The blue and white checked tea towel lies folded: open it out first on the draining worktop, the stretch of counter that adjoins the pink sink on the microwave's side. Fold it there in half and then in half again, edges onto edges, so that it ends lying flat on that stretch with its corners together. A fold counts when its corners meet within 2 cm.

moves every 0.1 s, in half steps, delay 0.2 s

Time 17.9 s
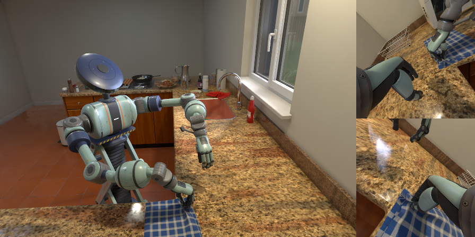C523 R503688445502600500599498510000t514538625i520552625m504551625r487547622e399654464 L526662483501600498472502596039t515480624i521426625m504426625r488425622e511614592

R464454472
R469460478
R481476488
hold
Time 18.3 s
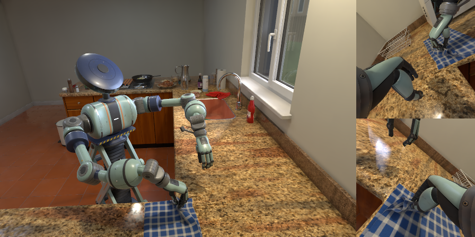C523 R496680439502600500599498510000t514538624i520552625m504551625r487547622e394651459 L525662483501600498472502596039t515480624i521426625m504426625r488425622e511614592

hold
hold
hold
hold
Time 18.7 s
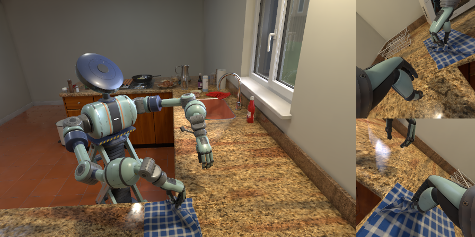C523 R494676436502600500599498510000t514538624i520552625m504551625r487547622e393650458 L526662483501600498472502596039t515480624i521426625m504426625r488425622e511614592

hold
hold
R515506522
R533516538
R546522548
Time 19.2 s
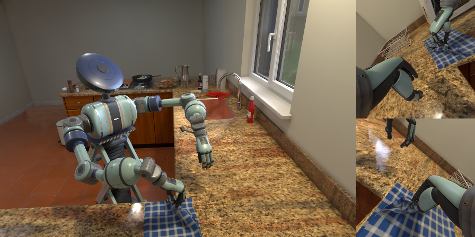C523 R494676436502600500599498510000t514538624i520552625m504551625r487547622e393650458 L525662483501600498472502596039t515480624i521426625m504426625r488425622e511614592

R543524547
R523526533
R500530516
R487532505
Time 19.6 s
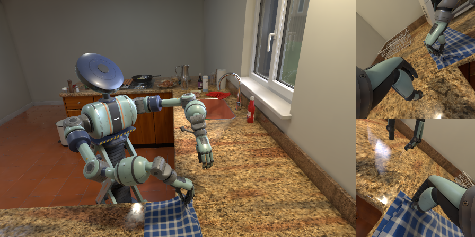C523 R504681446502600500599498510000t514538624i520552625m504551625r487547621e400651464 L526662483501600498472502596039t515480624i521426625m504426625r488425622e511614592

R481528499
R487516501
hold
hold
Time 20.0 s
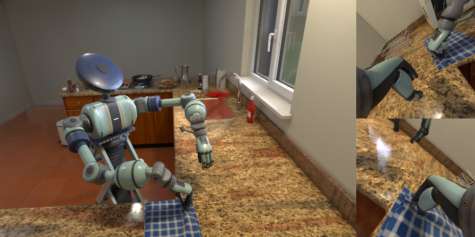C523 R502688446502600500599498510000t514538624i520552625m504551625r487547621e399655464 L525662483501600498472502596039t515480624i521426625m504426625r488425622e511614592

Rt505533484
Rt504521491i500491496m500499498r499507501
Rt502498499i501509500m500511500r499517501
Rt501481500i501521500m500523500r499528502
R496500505t501477500i501521500m500522500r500520500
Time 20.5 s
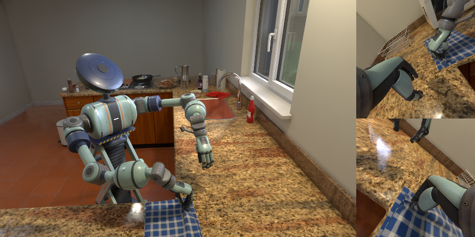C523 R502688446503600500599497510000t514539624i520553625m504552625r487550622e398655464 L525662483501600498472502596039t515480624i521426625m504426625r488425622e511614592

Ri501518500m500515500r501509499
Rt500492500i500507500r501505498
hold
hold
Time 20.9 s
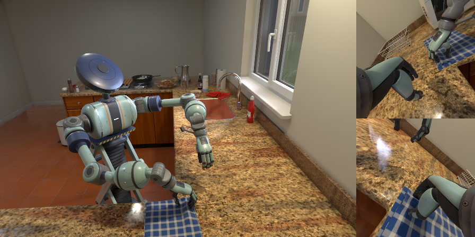C523 R502689446502600500599498510042t515518624i521575625m504575625r487572622e398656464 L526662483501600498472502596039t515480624i521426625m504426625r488425622e511614592

Rt500501500
hold
R498498504
hold
R498498504
R498500504
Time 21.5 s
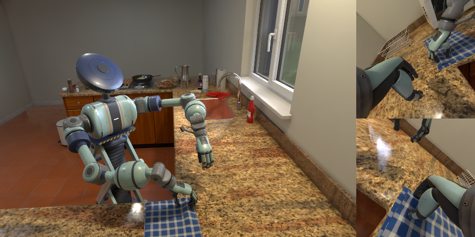C523 R502689446502600500599498510042t515518624i521576625m504575625r487576621e398655464 L525662483501600498472502596039t515480624i521426625m504426625r488425622e511614592

R498500504
R499500505
R500498504
hold
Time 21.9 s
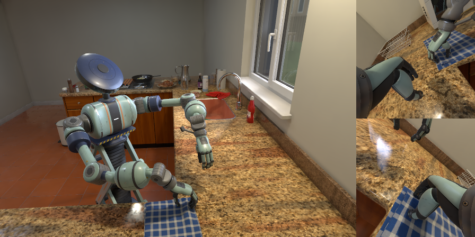C523 R503689446502600500599498510042t515518624i521576625m504575625r487576621e399655464 L525662483501600498472502596039t515480624i521426625m504426625r488425622e511614592

R498500504
R498500504
hold
R498500504
hold
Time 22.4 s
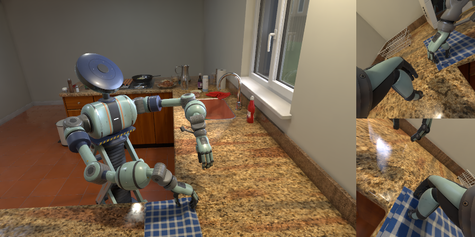C523 R503689446502600500599498510043t515518624i521576625m504575625r487576621e399655465 L525662483501600498472502596039t515480624i521426625m504426625r488425622e511614592

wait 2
R499494503t500504500i500497500m500497500r500497500
R500490504t501507499m500499500r500495500
Rt502520496i500490498m500495499r500495500
Rt503530491i500483496m500492498r500495500
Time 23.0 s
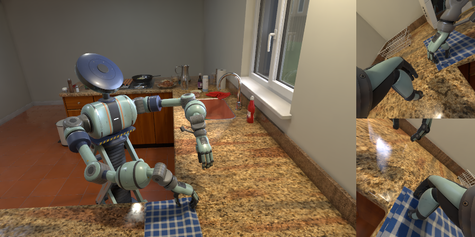C523 R504689446502600500599498510042t515518624i521575625m504575625r487576621e400655465 L525662483501600498472502596039t515480624i521426625m504426625r488425622e511614592

Rt502522494i500486497r500496500
Rt498486503i500507501m500502501r500502500
Rt498476506i500513503m500505502
R497496502t498476506i500513503
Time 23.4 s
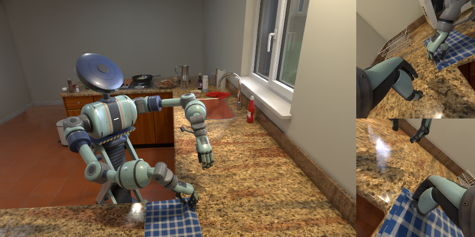C523 R504688447502600500599498510005t517544618i521560622m504567623r487569621e400654465 L525662483501600498472502596039t515480624i521426625m504426625r488425622e511614592

Rt499491502i500504501
Rt500498500
Rt500503499i500497499m500499500r500499500
Ri500498500
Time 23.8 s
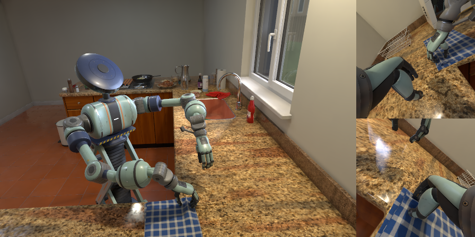C523 R504688446502600500599498510037t515521625i521573625m504572625r487573621e400654465 L525662483501600498472502596039t515480624i521426625m504426625r488425622e511614592

Rt500502500
R495500503
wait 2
R496498505
hold
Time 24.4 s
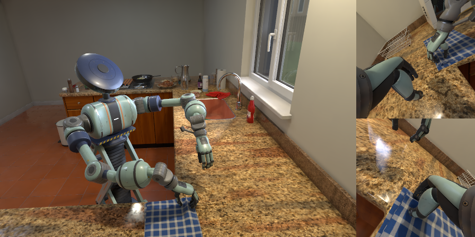C523 R504689446502600500599498510033t515523624i521571626m504571625r487572621e400654465 L525662483501600498472502596039t515480624i521426625m504426625r488425622e511614592

R496498505i500499500
Rt500504500i500495500m500496500r500496500
R495500503
Rt500505500i500494500m500495500r500495500
Rt500504500i500494500m500495500r500496500
Rt500504500i500494500r500496500
Rt500504500i500494500m500495500r500496500
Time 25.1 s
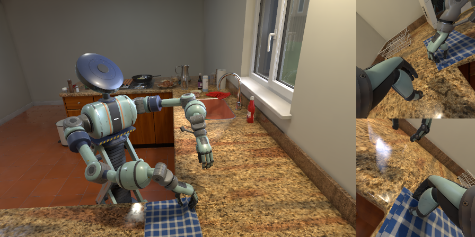C523 R504689446502600500599498510026t515526624i521566626m504567625r487568621e400655465 L525662483501600498472502596039t515480624i521426625m504426625r488425622e511614592

R496500505t500504500i500494500m500495500r500496500
Rt500504500i500494500m500495500r500496500
Rt500505500i500493499m500495500r500495500
R495498503t500505500i500493499m500495500r500495500
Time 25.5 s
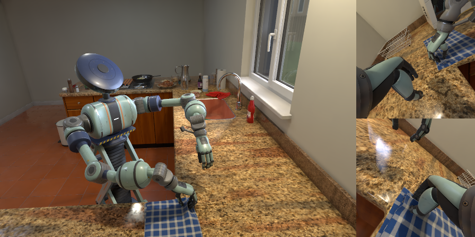C523 R504689446502600500599498510016t515530625i521560626m504562625r487563621e400655465 L525662483501600498472502596039t515480624i521426625m504426625r488425622e511614592

Rt500506500i500493499m500495500r500495500
Rt500507499i500494499m500495500r500495500
Rt500507499i500494499m500495500r500495500
Rt500508499i500494498m500495500r500495500
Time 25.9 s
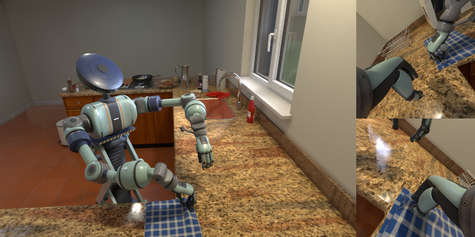C523 R504689446502600500599498510007t515534625i521554626m504556625r487557621e400655465 L525662483501600498472502596039t515480624i521426625m504426625r488425622e511614592

Rt500503499m500494499r500495500
Ri500497499m500494499r500495500
Rt501514496i499492498m500496498r500496500
R495498503t502527490i498486494m501494496
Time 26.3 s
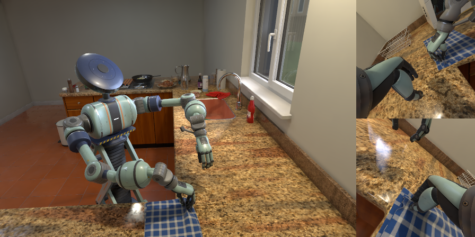C523 R504689446502600500599498510002t515535626i521552626m504553626r487552622e400655465 L525662483501600498472502596039t515480624i521426625m504426625r488425622e511614592

Rt504537483i497479490m501492494
Rt504538482m501490494
hold
hold
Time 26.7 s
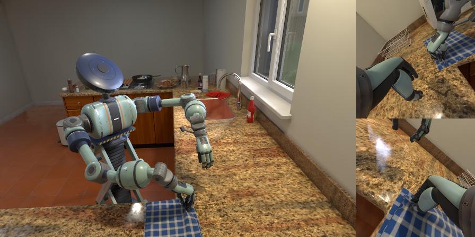C523 R504689446502600500599498510001t515535625i521549625m504551626r487548622e400655465 L525662483501600498472502596039t515480624i521426625m504426625r488425622e511614592

hold
R487482494
R478466482
R473456476
R473454476
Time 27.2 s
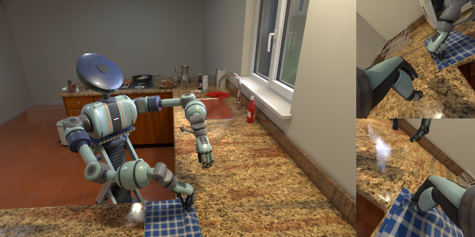C523 R503688446502600500599498510000t515536625i522551626m504552626r487548622e400654465 L526662483501600498472502596039t515480624i521426625m504426625r488425622e511614592

R474456478
R477462483
R483478491
R492490498
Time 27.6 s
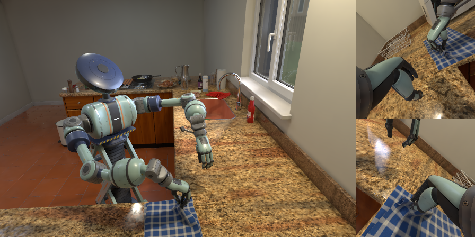C523 R498679440502600500599498510000t515536625i522551626m504552626r487548622e397650461 L525662483501600498472502596039t515480624i521426625m504426625r488425622e511614592

hold
hold
hold
hold
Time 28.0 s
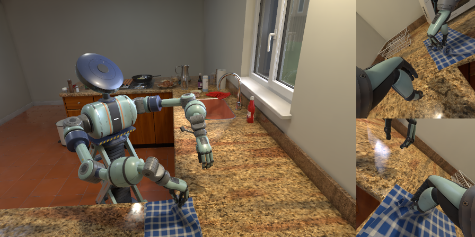C523 R497676438502600500599498510000t515536625i522551626m504552626r487548622e396649460 L526662483501600498472502596039t515480624i521426625m504426625r488425622e511614592

hold
R510508517
R524518530
R531524538
R532526539
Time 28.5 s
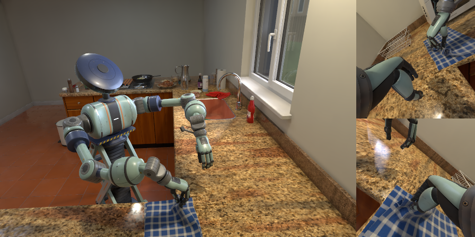C523 R499678440502600500599498510000t515536625i522551626m504552626r487548622e397649461 L525662483501600498472502596039t515480624i521426625m504426625r488425622e511614592

R519528529
R503528517
R492526509 L495498503
R489522504
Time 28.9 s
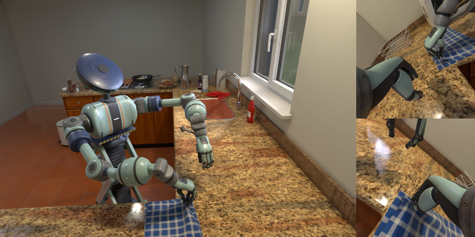C523 R505684446502600500599498510000t515536625i522551626m504552626r487548622e402651465 L526662483501600498472502596039t515480624i521426625m504426625r488425622e511614592

R489514501
hold
hold
Rt504532485i498483492m501492495r500502500
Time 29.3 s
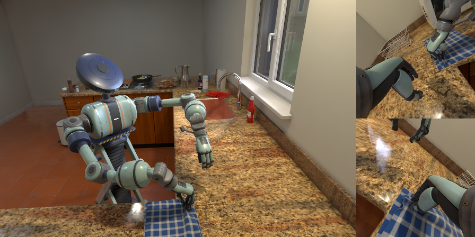C523 R504688446502600500599498510000t515536625i522551626m504552626r487548622e400655465 L525662483501600498472502596039t515480624i521426625m504426625r488425622e511614592

Rt501513494i499499498m500505498r500508500
Rt500489499i500517500m500514499r499525502
Rt500480500i501522500m500518500r500524500
Rt500477500i501522499m500515500r501519500
Rt500487500i500513499m500512500r501508498
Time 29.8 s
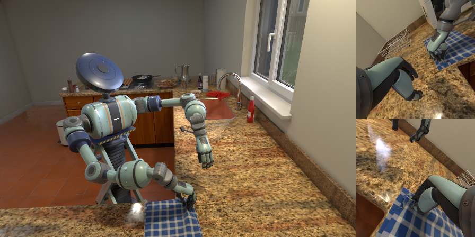C523 R504688446502600500599498510009t515535623i521559626m504560625r486562623e400655465 L525662483501600498472502596039t515480624i521426625m504426625r488425622e511614592

Rt500496500i500504500
Rt500501500
Rr500501500
hold
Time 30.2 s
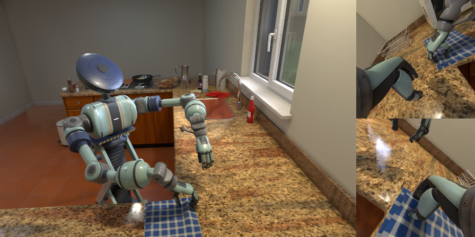C523 R504688446502600500599498510043t515517624i521576625m504575625r487575621e400655465 L525662483501600498472502596039t515480624i521426625m504426625r488425622e511614592

hold
R498498504
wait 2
R496498505
R496500505
R498500504
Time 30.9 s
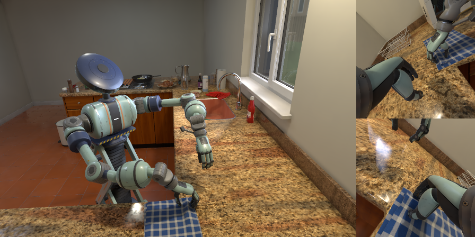C523 R504689446502600500599498510042t515518624i521575626m504576625r487576621e400655466 L525662483501600498472502596039t515480624i521426625m504426625r488425622e511614592

hold
R498498504
hold
R496500505
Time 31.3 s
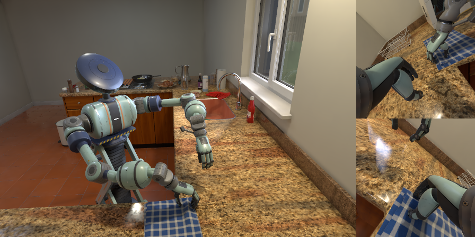C523 R505689446502600500599498510042t515518624i521575626m504576625r487576621e401655466 L525662483501600498472502596039t515480624i521426625m504426625r488425622e511614592

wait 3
Rt501503501i500495500m500497501r500497500
Rt500506500i500492499m500494500r500493500
Rt500510500i500489499m500491500r500490500
Rt500512500i500488500m500489500r500489500
Rt501512500i500489500m500488500r500489500
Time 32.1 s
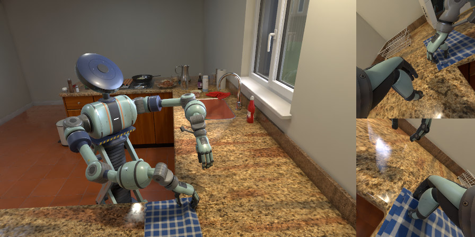C523 R505689446502600500599498510040t515519625i521573626m504575625r487574621e401655466 L525662483501600498472502596039t515480624i521426625m504426625r488425622e511614592

R498498504t501512500i500496500m500489500r500495500
Rt501506500i500495500m500495500r500495500
Rt500504499m500499500r500496500
R495498503t501516495i500489497m500495498r500492500
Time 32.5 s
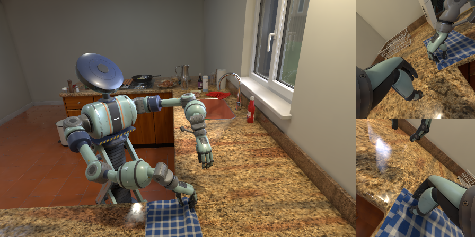C523 R505689446502600500599498510018t515528625i521561626m504562626r487561622e401655466 L525662483501600498472502596039t515480624i521426625m504426625r488425622e511614592

Rt503527490i499483494m501492497r500493500
Rt503528490i499484494m501492497
Rt502520492i499489496
Rt501517494m500495498r500497499
